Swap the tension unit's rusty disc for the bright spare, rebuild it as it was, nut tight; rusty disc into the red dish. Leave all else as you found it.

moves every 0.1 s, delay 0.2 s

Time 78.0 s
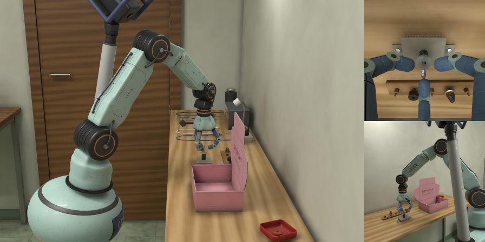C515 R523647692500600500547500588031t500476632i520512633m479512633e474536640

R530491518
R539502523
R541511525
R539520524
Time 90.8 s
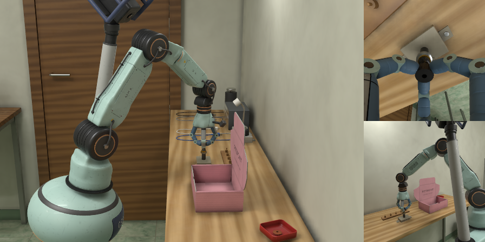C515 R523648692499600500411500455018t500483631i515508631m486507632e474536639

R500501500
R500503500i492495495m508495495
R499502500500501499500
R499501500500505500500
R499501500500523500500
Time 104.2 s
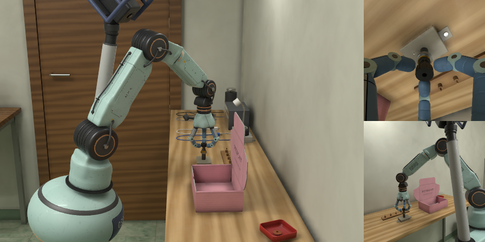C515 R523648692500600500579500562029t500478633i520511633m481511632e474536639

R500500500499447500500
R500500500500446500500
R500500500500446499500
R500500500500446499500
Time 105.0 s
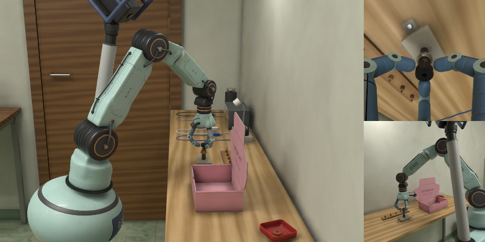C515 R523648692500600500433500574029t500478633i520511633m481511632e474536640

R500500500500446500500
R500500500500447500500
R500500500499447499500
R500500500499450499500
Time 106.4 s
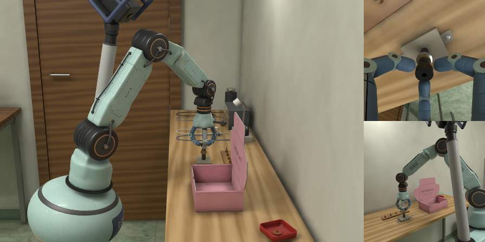C515 R523648692500600500416500446029t500478633i520511633m481511632e474536640

Rt500505500i495497500m504498501
R500499500500501500500
Rt500505500
R500500500500505500500t500499500i495497500m505497500
R500500500501523500500i500500499m505497499
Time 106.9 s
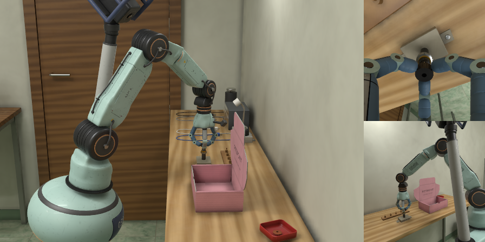C515 R523648692500600500415500447021t500482633i516509633m484509633e474536639

R500500500501543500500t500501498i497498498m502498498
R500500500500552501500t500505497i493496495m506496495
R500501500500554501500t500508495i489494492m509494492
R501500500500554500500t500508496i488494492m511494492
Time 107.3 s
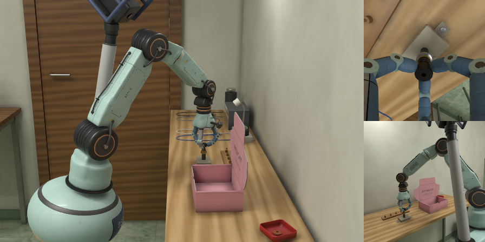C515 R523648692500600500400500498019t500481632i515508633m486509633e474536639

R500499500500554500500
R500499500501554500500
R500500500501554501500m510493493
R500500500501554501500
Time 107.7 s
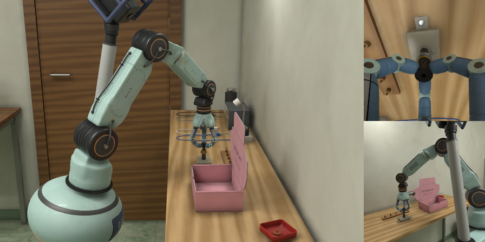C515 R523648692500600500438500578018t500483632i515508632m486509632e474536639

R500499500500554501500
R500499500500554500500
R500500499500554500500
R500500499501554500500
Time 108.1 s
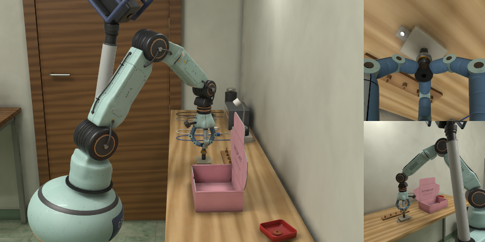C515 R523648692500600500504500600018t500483632i515508632m486509632e474536640

R500500499501554501500
R500500499501554501500
R500500499500555500500
R500500499500554500500
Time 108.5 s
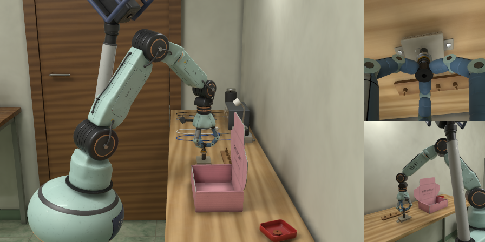C515 R523648692500600500582500557017t500483632i515508632m486509632e474536640

R499500499501553500500
R499500499501554500500
R499500500501553501500
R499500500501554501500
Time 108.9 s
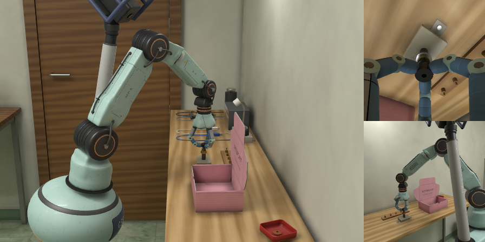C515 R523648692500600500599500489017t500483632i515508632m486509632e474536640

R499500499500554500500
R499500500500554500500
R499500500500554500500i488496493m509493493
R499500500500554500500
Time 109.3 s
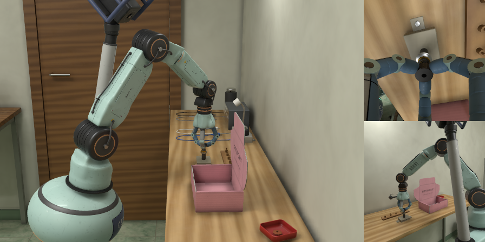C515 R523648692500600500552500414017t500483632i515508632m486509632e474536639

R499500500500554500500
R499500500500554500500
R499500500501550500500
R499500500501531500500
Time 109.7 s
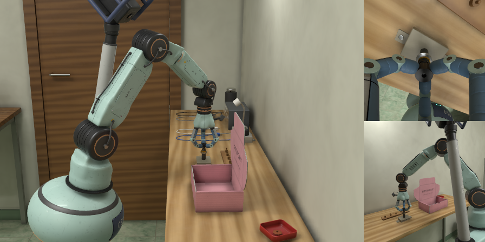C515 R523648692500600500473500404017t500483632i514509632m486509632e474536640

R500500500500510500500
hold
Rt500506497i491496494m507494495
R499500500500500500500t500503498i494497497m505496497
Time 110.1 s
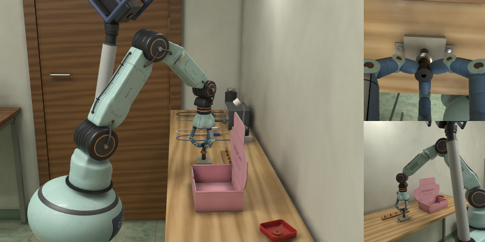C515 R523648692500600500457500410017t500483632i514509632m486509632e474536639

Rt500501499i498499499m502499499
R500500501500499500500t500499500i501501500m499501500
R500500501t500497500i502502500m497502500
R500500500500495500500t500496500i503502500m496502500
R500500500500476500500m497501500
R500500500499457500500
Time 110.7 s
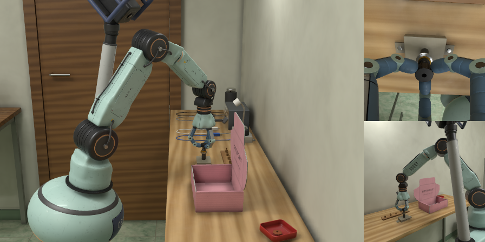C515 R523648692500600500458500409022t500481632i516510633m484510633e474536639

R500500500499448500500i502501500m498501500
R500500500500446500500
R500500500500446500500m499500500
R500500500500446499500
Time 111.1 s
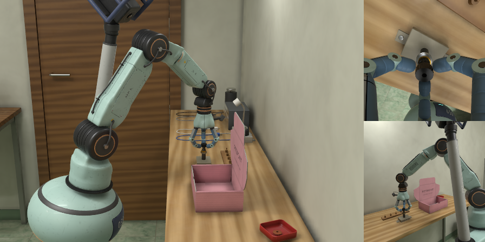C515 R523648692500600500530500405028t500478632i519511633m481511633e474536640

R500500500500446499500t500500501
R500500500500446500500
R500500500499445500500
R500500500499446500500
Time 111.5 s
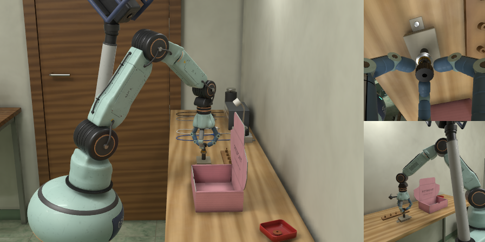C515 R523648692500600500590500457029t500478633i519512633m481511633e474536639

R500500500500447500500
R500500500500446500500
R500500500500446499500
R500500500500445499500
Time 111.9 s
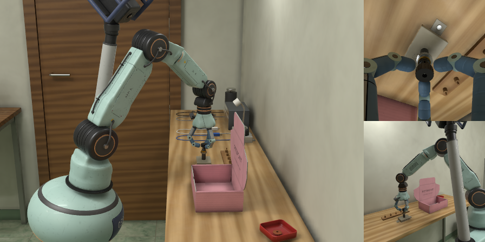C515 R523648692500600500597500526029t500478633i519512633m481511633e474536639

R500500500499445500500
R500500500499447500500
R500500500500446500500
R500500500500446500500
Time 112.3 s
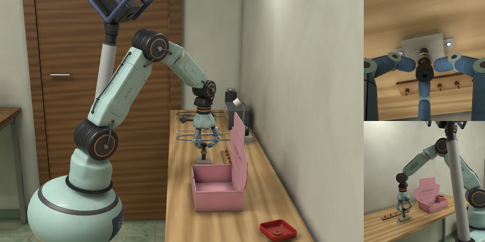C515 R523648692500600500537500593029t500478633i519512633m481511633e474536640

R500500500500446499500
R500500500500446499500
R500500500499447499500
R500500500499446500500
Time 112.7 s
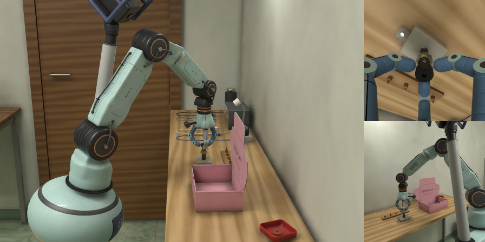C515 R523648692500600500458500591029t500478633i519512633m481511633e474536639

R500500500500446500500
R500500500500446500500
R500500500500446499500
R500500500500446499500
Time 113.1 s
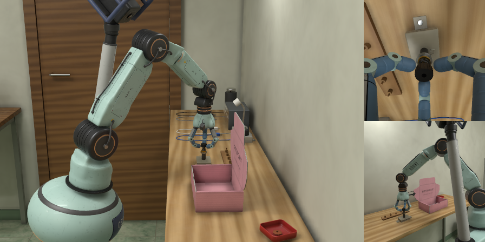C515 R523648692500600500409499541029t500478633i519512633m481511633e474536639

R500500500499447499500
R500500500499449499500
R500500500500468500500
R500500500500489500500
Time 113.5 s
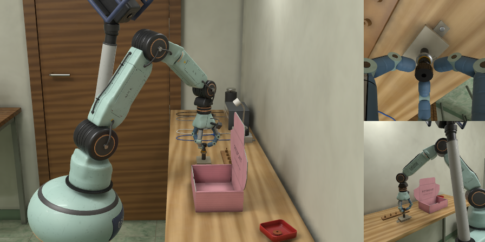C515 R523648692500600500411500455029t500478633i519512633m481511633e474536640

R500500500500498500500
hold
hold
R500500500500501500500t500505500i496497500m504497500
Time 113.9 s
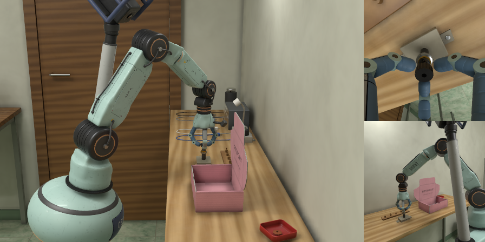C515 R523648692500600500416500445029t500478633i519512633m481511633e474536640

hold
R500499500500502500500t500505500i496497500m504497500
R500500500500505500500t500499500i495497500m505498500
R500500500500523500500i498499500m505498500
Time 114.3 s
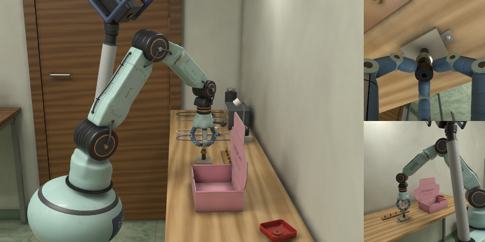C515 R523648692500600500415500447021t500481633i516509633m484509633e474536639

R500500500500543500500t500503497i496498497m504498497
R500500500501552500500t500507496i492496494m507496494
R500501500501554501500t500509495i488494491m511494491
R500500500500553501500
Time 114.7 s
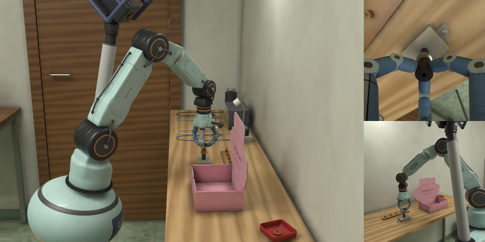C515 R523648692500600500400500499019t500482632i515508633m486508633e474536639

R500499500500554500500i490496493m510494493
R500499500500554500500
R500499500501554501500
R500499500501553501500
